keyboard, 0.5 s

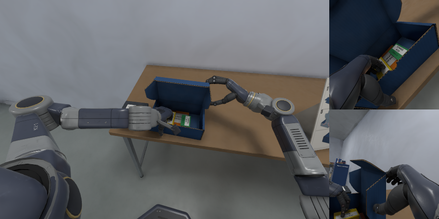R 184 333 420, -83 50 24, -28 -75 60, 66, tips 14 6 125, 20 87 125, 4 87 126, -13 87 121, -28 89 109. L 5 471 360, 6 99 12, -45 13 -88, 75, tips 15 -2 125, 21 -92 126, 4 -92 125, -12 -92 122, -27 -93 108. Base. Head 13 45. Camera 1309, 0 71 70, 100 0 0

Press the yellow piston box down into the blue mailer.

R> a15 r2 w7 k2 x21 thumb -2 9 -1 index 0 -5 0 middle 0 -3 -1 ring 0 -6 0 little 0 -5 0 L> x1
